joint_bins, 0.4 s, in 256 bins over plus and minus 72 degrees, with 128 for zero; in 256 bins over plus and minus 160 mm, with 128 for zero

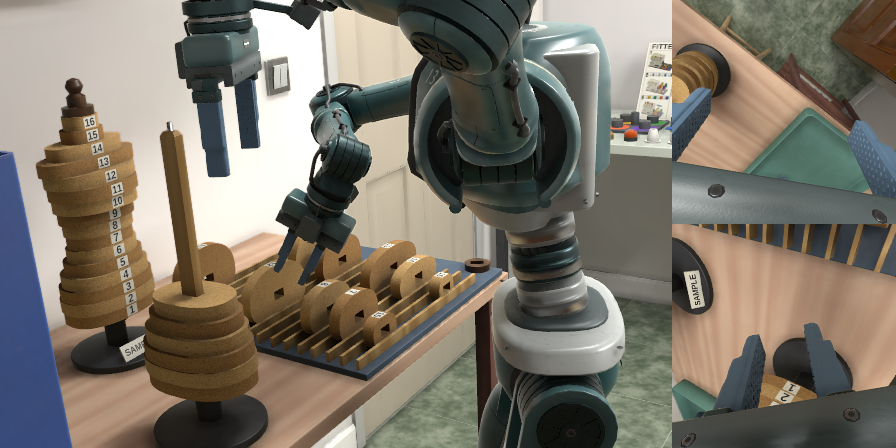R joints 77 28 -97 132 45 -98 18, 367 -70 179, 49 -4 -87, -87 7 -49, 33. L joints -2 120 32 114 -50 100 -143, 316 327 469, 0 0 -100, 0 100 0, 110. Torso joints 489. Base. Camera 64 1143 654, 18 -94 -31, -98 -16 -8

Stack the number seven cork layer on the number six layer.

131 132 131 124 158 123 135 76 128 128 128 128 128 128 128 255 127 128 128 128
